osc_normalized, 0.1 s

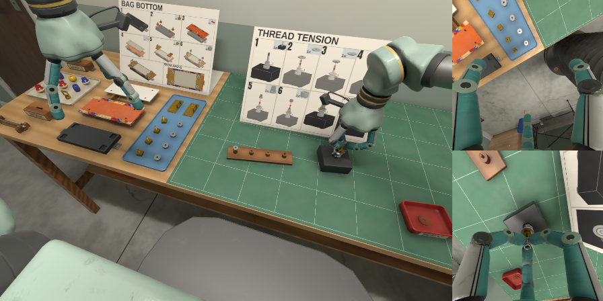R 572 -152 884, 0 0 -100, 67 -74 0, 10, tips 0 -13 132, 11 6 133, -12 6 132. L 360 379 1070, 0 0 -100, 0 -100 0, 142, tips 0 82 147, 71 -41 147, -71 -41 147. Base. Camera 98 26 1332, 60 20 -77, 32 -95 0

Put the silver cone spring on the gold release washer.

[0.001, 0.002, -0.014, 0.000, 0.000, 0.000, 1.00, 0.000, 0.000, 0.000, 0.000, 0.000, 0.000, 0.000, 0.000, 0.000, 0.000, 0.000, 0.000, 0.000, 0.000, 0.000, -1.00, 0.000, 0.000, 0.000, 0.000, 0.000, 0.000, 0.000, 0.000, 0.000, 0.000, 0.000, 0.000]
